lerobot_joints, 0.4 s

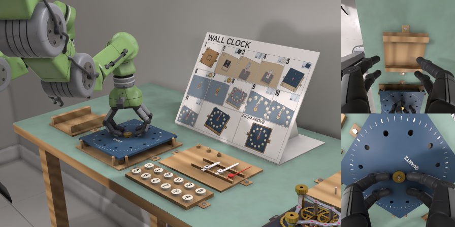R joints -34 10 22 61 142 115 40, 462 57 23, 0 -1 -100, -71 70 0, 32, tips 19 -24 131, 18 24 130, -18 23 130, -18 -24 130. L joints 17 3 5 106 116 153 -81, 426 306 93, 0 0 -100, 100 0 0, 80, tips 18 48 147, 18 -48 147, -18 -48 146, -18 48 146. Torso joints 821. Base. Camera -297 -1075 588, 59 73 -35, 76 -64 -6
{"right_j1.pos": -33.8, "right_j2.pos": 10.3, "right_j3.pos": 22.2, "right_j4.pos": 60.9, "right_j5.pos": 141.9, "right_j6.pos": 114.5, "right_j7.pos": 40.4, "right_grip.pos": 26, "right_thumb_x.pos": 18.7, "right_thumb_y.pos": -24.1, "right_thumb_z.pos": 130.7, "right_index_x.pos": 18.4, "right_index_y.pos": 24.2, "right_index_z.pos": 130.3, "right_middle_x.pos": -18.4, "right_middle_y.pos": 23.5, "right_middle_z.pos": 130.3, "right_ring_x.pos": -18.4, "right_ring_y.pos": -23.8, "right_ring_z.pos": 130.5, "left_j1.pos": 17.2, "left_j2.pos": 2.7, "left_j3.pos": 5.5, "left_j4.pos": 106.4, "left_j5.pos": 115.8, "left_j6.pos": 152.7, "left_j7.pos": -81.1, "left_grip.pos": 63, "left_thumb_x.pos": 18.4, "left_thumb_y.pos": 47.7, "left_thumb_z.pos": 146.5, "left_index_x.pos": 18.4, "left_index_y.pos": -48.0, "left_index_z.pos": 146.7, "left_middle_x.pos": -18.4, "left_middle_y.pos": -47.9, "left_middle_z.pos": 146.4, "left_ring_x.pos": -18.4, "left_ring_y.pos": 47.8, "left_ring_z.pos": 146.5, "t1.pos": 820.7, "forward.pos": 0.0, "left.pos": 0.0, "turn_left.pos": 0.0}

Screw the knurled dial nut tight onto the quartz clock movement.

{"right_j1.pos": -35.3, "right_j2.pos": 5.9, "right_j3.pos": 27.3, "right_j4.pos": 60.3, "right_j5.pos": 142.3, "right_j6.pos": 114.2, "right_j7.pos": -8.6, "right_grip.pos": 26, "right_thumb_x.pos": 18.7, "right_thumb_y.pos": -24.8, "right_thumb_z.pos": 130.7, "right_index_x.pos": 18.4, "right_index_y.pos": 24.1, "right_index_z.pos": 130.4, "right_middle_x.pos": -18.4, "right_middle_y.pos": 23.0, "right_middle_z.pos": 130.6, "right_ring_x.pos": -18.4, "right_ring_y.pos": -24.0, "right_ring_z.pos": 130.4, "left_j1.pos": 17.2, "left_j2.pos": 2.7, "left_j3.pos": 5.5, "left_j4.pos": 106.4, "left_j5.pos": 115.8, "left_j6.pos": 152.7, "left_j7.pos": -81.1, "left_grip.pos": 64, "left_thumb_x.pos": 18.4, "left_thumb_y.pos": 47.8, "left_thumb_z.pos": 146.5, "left_index_x.pos": 18.4, "left_index_y.pos": -48.3, "left_index_z.pos": 146.7, "left_middle_x.pos": -18.4, "left_middle_y.pos": -47.5, "left_middle_z.pos": 146.4, "left_ring_x.pos": -18.4, "left_ring_y.pos": 47.9, "left_ring_z.pos": 146.4, "t1.pos": 820.7, "forward.pos": 0.1, "left.pos": -0.1, "turn_left.pos": 0.0}
